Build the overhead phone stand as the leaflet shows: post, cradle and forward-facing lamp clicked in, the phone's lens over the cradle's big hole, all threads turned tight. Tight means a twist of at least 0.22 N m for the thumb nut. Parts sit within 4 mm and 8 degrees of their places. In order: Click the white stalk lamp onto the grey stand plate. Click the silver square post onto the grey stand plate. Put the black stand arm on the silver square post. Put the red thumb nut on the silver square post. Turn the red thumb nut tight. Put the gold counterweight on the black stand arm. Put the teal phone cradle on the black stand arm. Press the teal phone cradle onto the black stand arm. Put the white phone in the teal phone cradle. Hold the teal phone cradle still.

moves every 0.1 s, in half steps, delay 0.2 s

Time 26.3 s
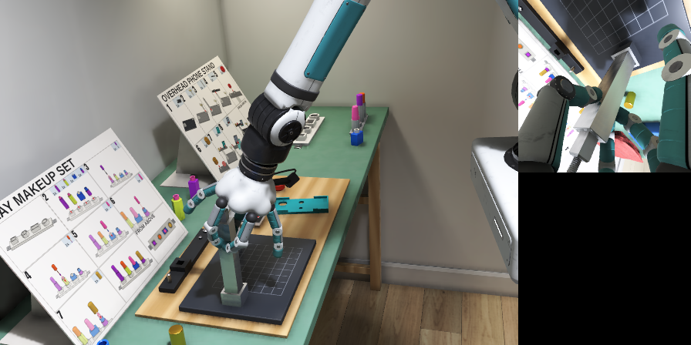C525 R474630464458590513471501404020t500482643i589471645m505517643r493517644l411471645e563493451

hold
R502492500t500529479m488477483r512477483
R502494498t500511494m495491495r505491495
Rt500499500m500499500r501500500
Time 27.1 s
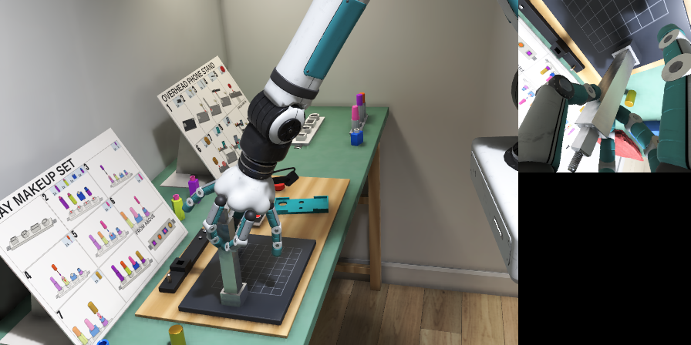C525 R473629464458590513471501404023t500479645i589471645m507518644r493518645l411471645e563492450

R530440495498502500500t500493500i508497496m506506501r493507501l492497496
R524426497496506502500t500486501i513495492m511509502r488511501l487496492
R512412506492512504500t500484502i516494489m513511502r487512501l487496492
R495396518484522506500t500487502i513496491m511510502r490509502l487496491
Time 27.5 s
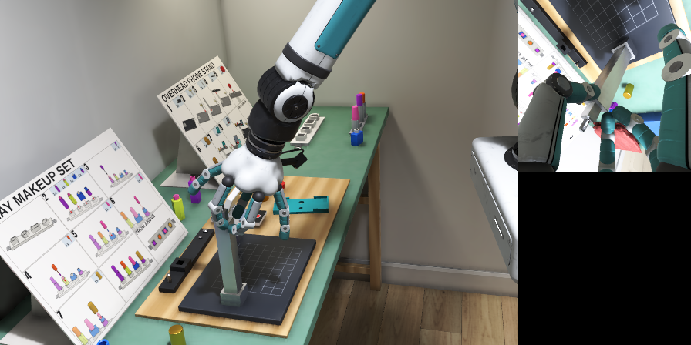C525 R478618463457589513470500405029t500477644i591471645m508520644r490521644l410471644e574487449

R475390531478532511500t500493501i510497492m507507501
R457412545470546513500i507498494m504503501l493498495
R444448556466558511500l494498496
R436490562466564509500i503499497l495498496
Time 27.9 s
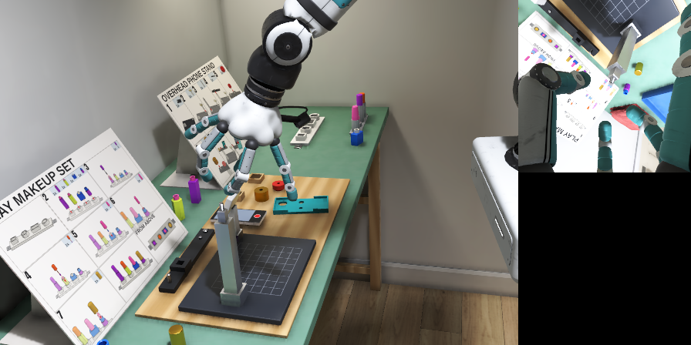C525 R477596466454588511456488411063t500460646i608465634m522532646r477532646l394466635e589484449

R434524562466566509500
R436550562468566507500
R438568560470566501500
R442586554470562491500
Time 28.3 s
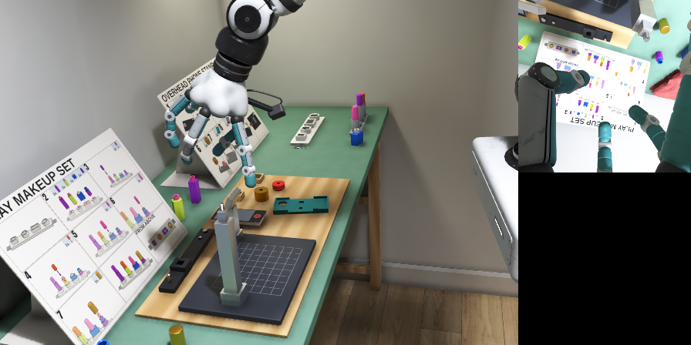C525 R463592478453588510423464447065t500459646i612464629m523533647r477533647l388463630e579486453

R449600550471556483500
R459608539477544475500
R469610531481534469500
R477606525485528468500
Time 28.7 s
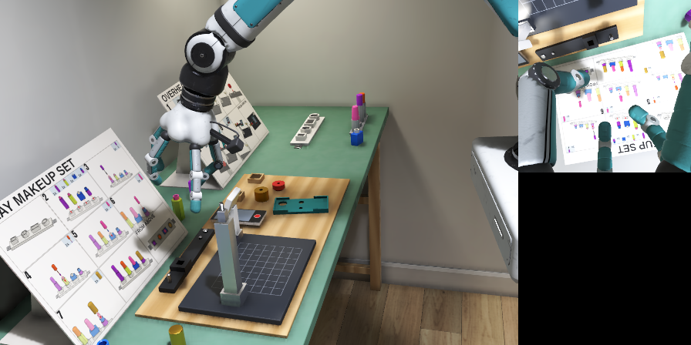C525 R450611490464593510407464497065t500459646i612464629m524533647r477533647l387463629e556498461

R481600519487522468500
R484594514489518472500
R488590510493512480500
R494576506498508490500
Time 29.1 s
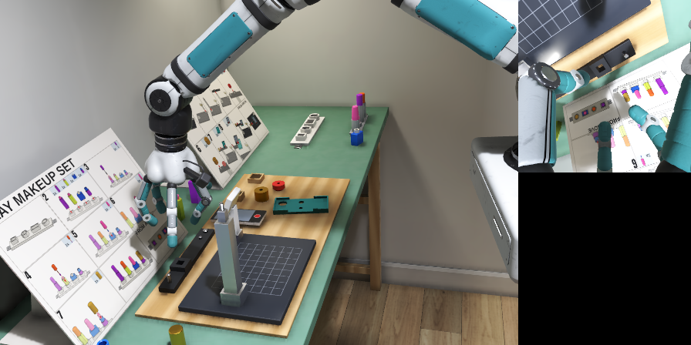C525 R444635496490599503403489522065t500459646i612464629m524533647r477533647l387463629e535520468

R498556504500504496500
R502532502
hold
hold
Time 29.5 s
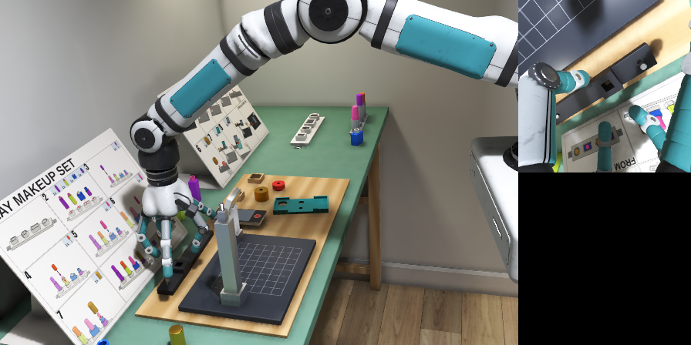C525 R443652497501600500404501529065t500459646i612464629m524533647r477533647l387463629e526537471

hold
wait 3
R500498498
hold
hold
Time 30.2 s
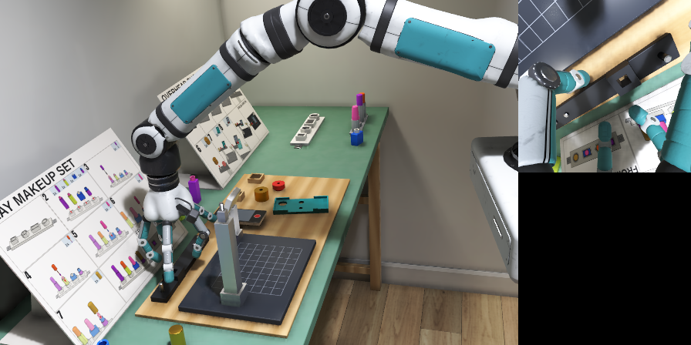C525 R443654497500600500404500529065t500459646i612464629m524533647r477533647l387463629e526537472

hold
R500482490
R493468478
R489474468
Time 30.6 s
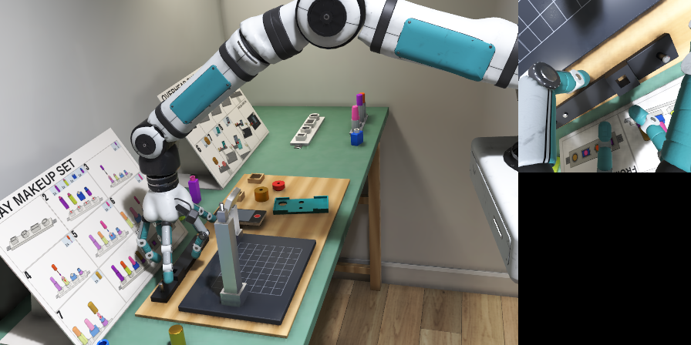C525 R442654497500600500404500529065t500459646i612464629m524533647r477533647l387463629e526537471

R491492466
R493514478
R498528492
R502522500
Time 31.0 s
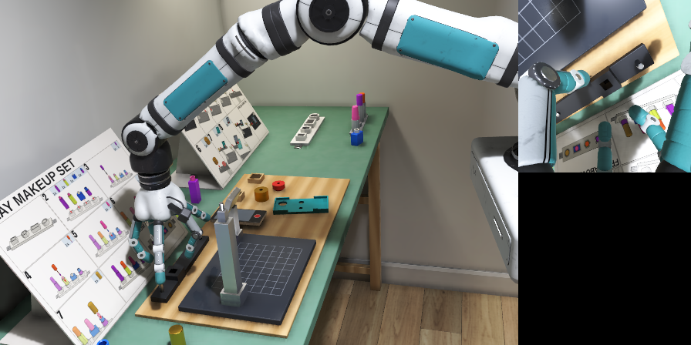C525 R440650491500600500404500529065t500459646i612464629m524533647r477533647l387463629e526535468

hold
hold
hold
hold
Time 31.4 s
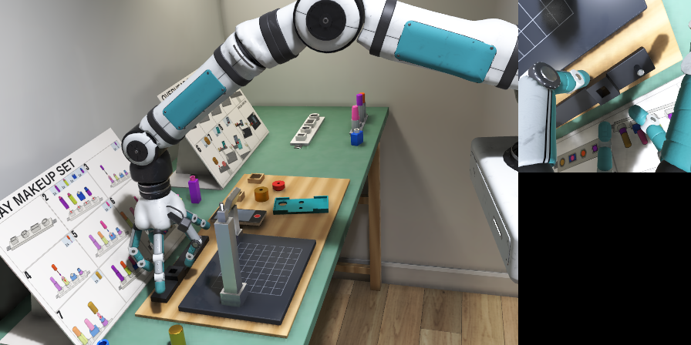C525 R440654490500600500404500529065t500459646i612463629m524533647r477533647l387463629e524538468

R504514500t500502501m498497500r502497500
R504528500t500506501m496494500r504494500
R502532500t500509500m494491500r506491500
R500526500t500511500m493490500r507490500
R502520500t500511500m493490500r507490500
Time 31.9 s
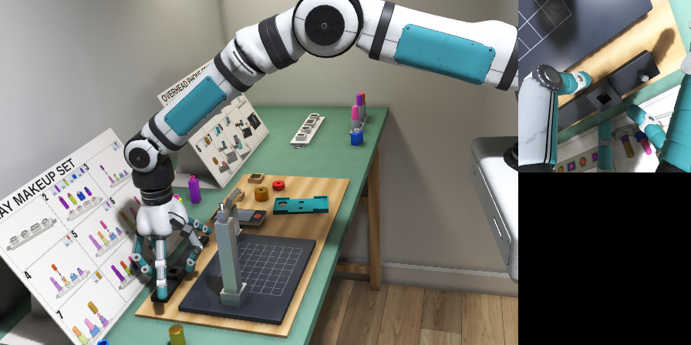C525 R440658490500600500404500529057t500463647i612463629m521529647r479529647l387463629e524540468

R502512502t500511500
R502504502t500505500m496495500
Rt500509496i500500501m495493496r505493496
Rt500525484i498501502m486480486r514480486l503501502
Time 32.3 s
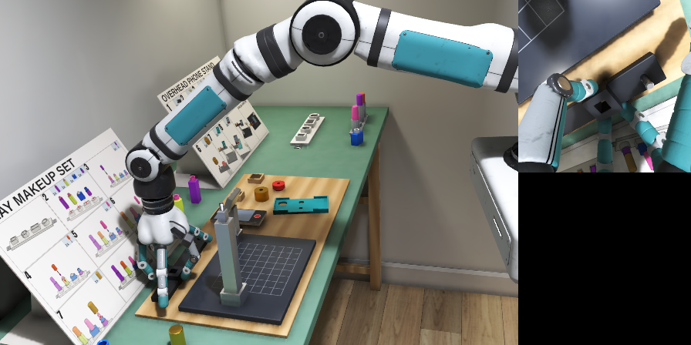C525 R440662490500600500404500529035t500474648i612463629m515520648r486521648l387463629e523543468

Rt500537471i495502505m480471475r520470475l506502505
Rt500539468i494502505m480469473r520469473l506502505
Rt500539467i494502505m482468473r519468473l506502505
Ri494502505m483467472r518467472l506502505
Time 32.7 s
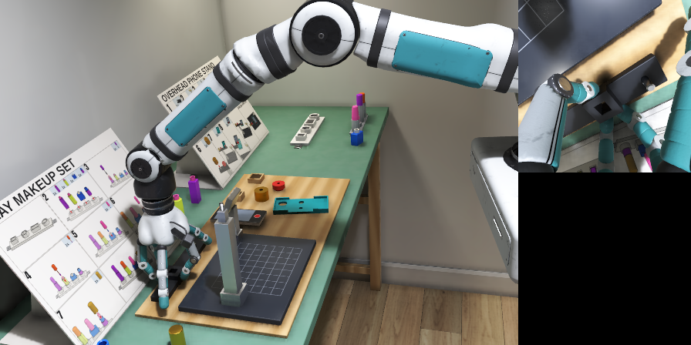C525 R440662490500600500404500529029t500477646i610465632m510520646r489520646l391464633e523543468

Ri494502505l506502505
R502494500i494502504m483466472r517466472l506502504
R502490500i494502504l506502504
R502484500i493502504m484466473r516466473l505502503
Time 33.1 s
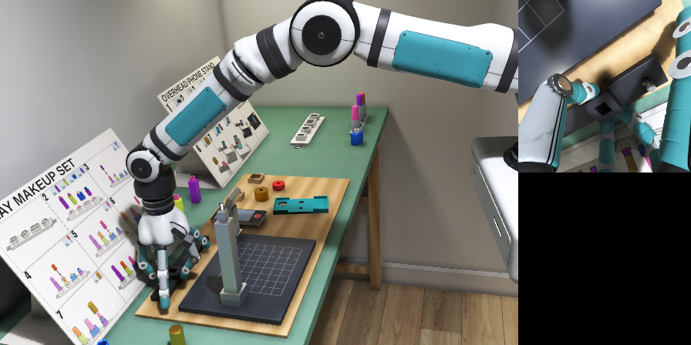C525 R440662490500600500404500529029t500477645i603467638m510520645r490520645l398467638e523543468

R502476500i493502504l506502503
R502470502i493502504
R502466502i494502503m485465473r516465473l505502502
R502474500l505502502
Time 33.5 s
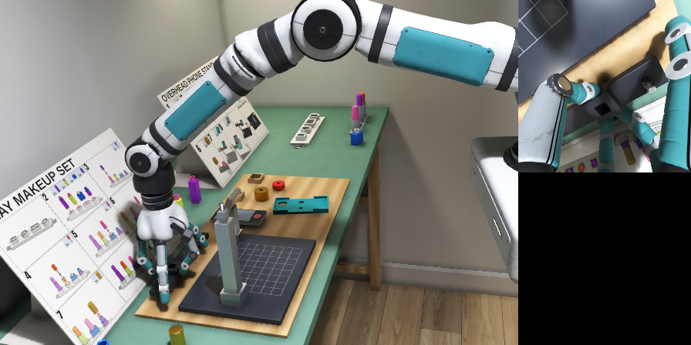C525 R440659490500600500404500529029t500477645i595469642m510520645r490520645l405469642e523541468

R502486500
hold
Ri499500501m485466473r514466473
hold
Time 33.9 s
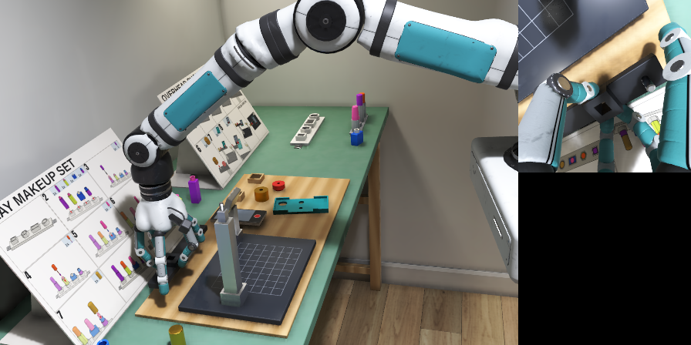C525 R440655490500600500404500529029t500476645i590471645m511519645r490519645l411471645e524538468

R506486498
R512468494m486466474r513466474
R520440485
R529412479
R539392471i500500499m487466474
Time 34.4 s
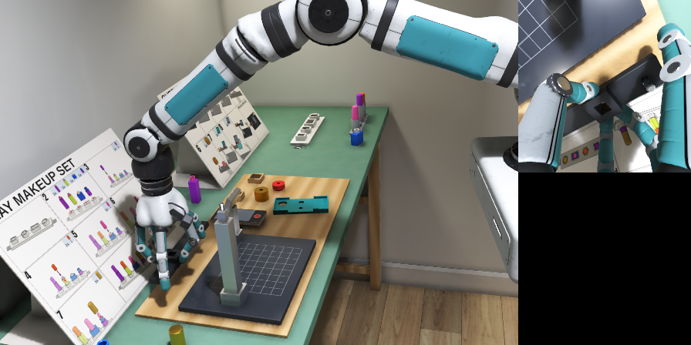C525 R441652489500600500404500529029t500476645i590471645m511519645r489519645l411471645e525535467

R547384465502502500500
R555382458
R559382454500502498500m488465474r512465474
R565386452500504498500
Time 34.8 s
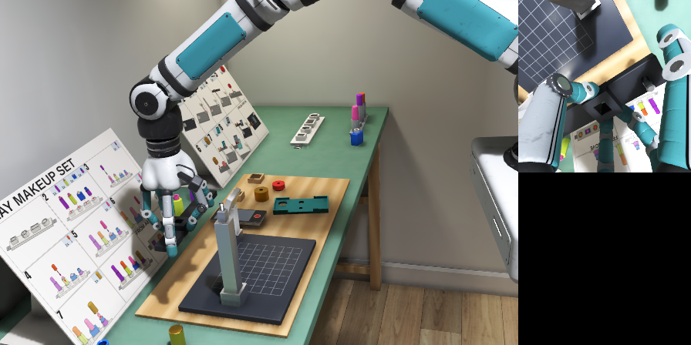C525 R450627482499600501404499529029t500476645i589471645m511519645r489519645l411471645e536517463

R570392448
R568424448502502498500
R563478452502502496500t500540467i500500501m489465475r511466475
R545522467
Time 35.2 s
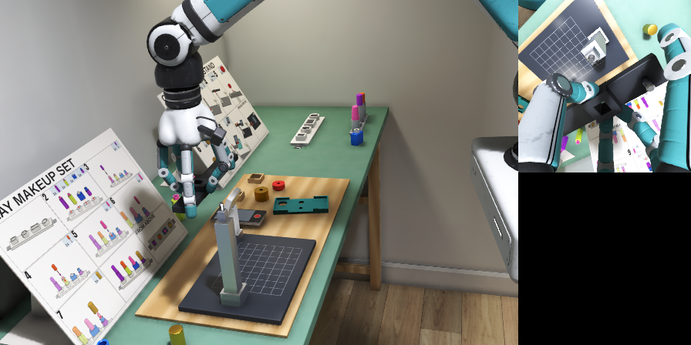C525 R464604471499600501405499531029t500476645i589471645m511518645r489518645l411471645e554499456

R522538485
R508532498
R504514502m490465475r510465475
hold
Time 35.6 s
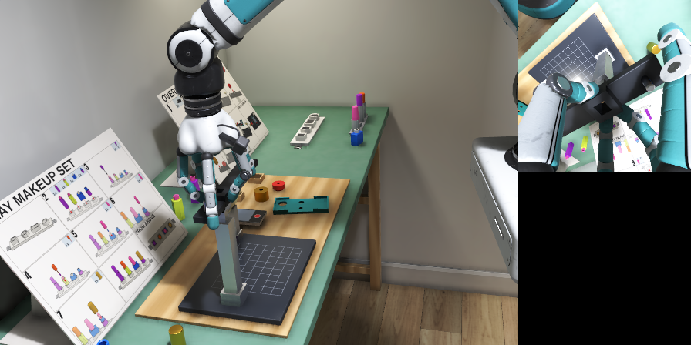C525 R472608464501600502405500532029t500476645i590471645m511518645r489518645l411471645e560494453

hold
hold
R502502502i500500499m491465476r509465476
R502506504
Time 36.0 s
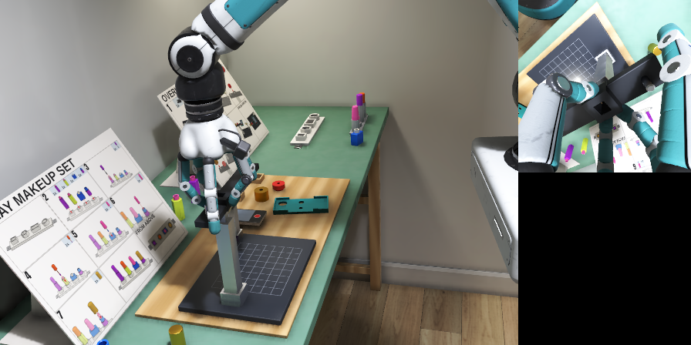C525 R472609464501600502405500532029t500476645i590471645m511518645r489518645l411471645e559495453

R502508504
R502510502
R502514500m492465476r508465476
R502514500
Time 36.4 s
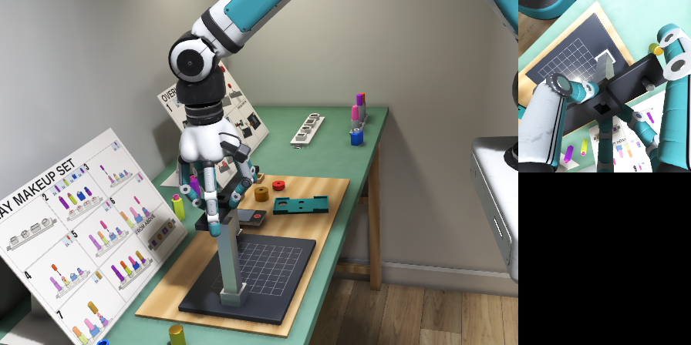C525 R472611465501600502405500532029t500476645i589471645m511518645r489518645l411471645e558495453

R502514502
R502514502
R502510502t500541466i500500501m493465476
R502506502
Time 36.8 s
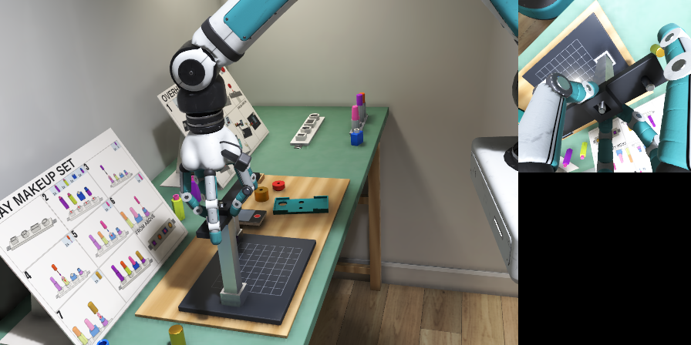C525 R472614465501600502405500532029t500475646i589471645m511518645r489518645l411471645e557496453

R504502502m494465476r507465476
hold
R502500500
Ri500500499m494465477r506465477
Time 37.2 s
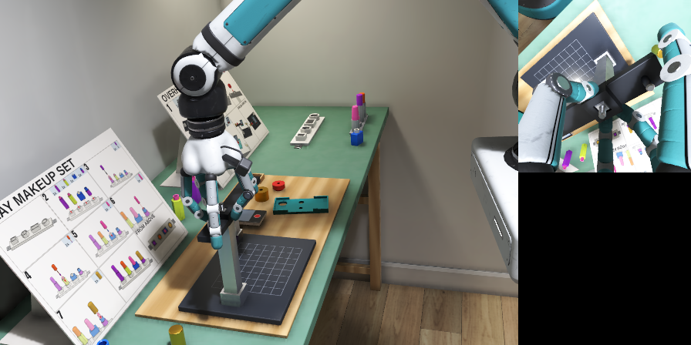C525 R472616465501600502405500532029t500475645i590471645m511518645r489518645l411471645e556497453

Rt500536473m494468480r506468480
Rt500526484i500500499m497477488r503478488
Rt500503500i499500500m509501503r491501503l502501501
Rt500463508i497501502m524527508r475528508l503501502
Rt500443503i497501502m538549503r463548503l503501502
Rt500447500m530544500
Rt500471495m520531494r480531494
